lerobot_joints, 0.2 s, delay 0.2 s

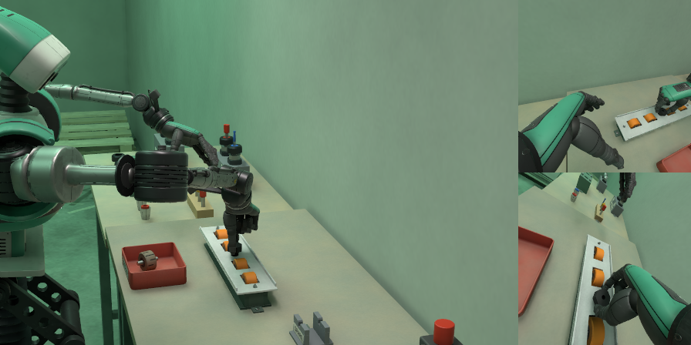R joints 102 37 -111 96 105 -37 -18, 502 -25 72, -1 -1 -100, 37 93 -1, 15, tips 17 26 124, 16 69 125, 6 44 63, -10 43 56, -22 42 51. L joints 34 95 -34 120 113 -33 27, 457 255 192, 0 -64 -77, -100 2 -2, 96, tips 15 12 123, 21 -105 124, 4 -106 126, -13 -107 122, -27 -101 104. Torso joints 284. Base. Camera 88 -1733 796, 25 92 -30, 96 -26 1
{"right_j1.pos": 102.0, "right_j2.pos": 36.7, "right_j3.pos": -111.5, "right_j4.pos": 95.6, "right_j5.pos": 105.5, "right_j6.pos": -37.1, "right_j7.pos": -17.9, "right_grip.pos": 16, "right_thumb_x.pos": 16.6, "right_thumb_y.pos": 26.1, "right_thumb_z.pos": 124.4, "right_index_x.pos": 15.8, "right_index_y.pos": 68.5, "right_index_z.pos": 125.1, "right_middle_x.pos": 6.5, "right_middle_y.pos": 44.4, "right_middle_z.pos": 62.9, "right_ring_x.pos": -10.4, "right_ring_y.pos": 42.5, "right_ring_z.pos": 56.0, "right_little_x.pos": -21.9, "right_little_y.pos": 41.8, "right_little_z.pos": 51.2, "left_j1.pos": 34.4, "left_j2.pos": 95.4, "left_j3.pos": -34.4, "left_j4.pos": 119.8, "left_j5.pos": 112.8, "left_j6.pos": -33.4, "left_j7.pos": 26.8, "left_grip.pos": 100, "left_thumb_x.pos": 15.0, "left_thumb_y.pos": 12.3, "left_thumb_z.pos": 123.0, "left_index_x.pos": 21.0, "left_index_y.pos": -105.0, "left_index_z.pos": 124.5, "left_middle_x.pos": 3.8, "left_middle_y.pos": -105.8, "left_middle_z.pos": 125.8, "left_ring_x.pos": -12.8, "left_ring_y.pos": -107.1, "left_ring_z.pos": 121.8, "left_little_x.pos": -27.3, "left_little_y.pos": -101.0, "left_little_z.pos": 104.0, "t1.pos": 284.4, "forward.pos": 0.0, "left.pos": 0.0, "turn_left.pos": 0.0}

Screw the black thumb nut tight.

{"right_j1.pos": 113.6, "right_j2.pos": 33.2, "right_j3.pos": -124.7, "right_j4.pos": 105.9, "right_j5.pos": 70.1, "right_j6.pos": -33.2, "right_j7.pos": 47.9, "right_grip.pos": 0, "right_thumb_x.pos": 16.8, "right_thumb_y.pos": 45.9, "right_thumb_z.pos": 118.4, "right_index_x.pos": 18.2, "right_index_y.pos": 47.9, "right_index_z.pos": 118.9, "right_middle_x.pos": 6.5, "right_middle_y.pos": 44.5, "right_middle_z.pos": 62.9, "right_ring_x.pos": -10.2, "right_ring_y.pos": 42.4, "right_ring_z.pos": 56.0, "right_little_x.pos": -21.5, "right_little_y.pos": 41.7, "right_little_z.pos": 51.1, "left_j1.pos": 34.4, "left_j2.pos": 95.3, "left_j3.pos": -34.2, "left_j4.pos": 119.9, "left_j5.pos": 112.3, "left_j6.pos": -33.6, "left_j7.pos": 27.3, "left_grip.pos": 100, "left_thumb_x.pos": 15.2, "left_thumb_y.pos": 12.3, "left_thumb_z.pos": 123.0, "left_index_x.pos": 20.9, "left_index_y.pos": -105.2, "left_index_z.pos": 124.4, "left_middle_x.pos": 3.8, "left_middle_y.pos": -106.0, "left_middle_z.pos": 125.7, "left_ring_x.pos": -12.7, "left_ring_y.pos": -107.3, "left_ring_z.pos": 121.8, "left_little_x.pos": -27.8, "left_little_y.pos": -104.2, "left_little_z.pos": 102.7, "t1.pos": 284.1, "forward.pos": 0.1, "left.pos": -0.1, "turn_left.pos": 0.0}
